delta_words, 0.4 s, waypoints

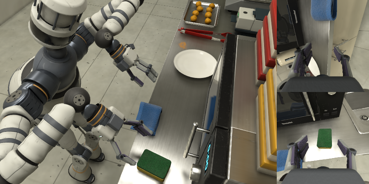R 0 616 328, 71 65 -25, -42 11 -90, 90. L 31 649 645, 69 69 -22, -66 72 22, 69. Camera 711, 0 75 66, 100 0 0

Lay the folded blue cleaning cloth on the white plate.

R right 4 down 15 near 19 tipnear 8 ccw 8 tipleft 1 L left 34 down 11 near 98 tipnear 1 tipright 2
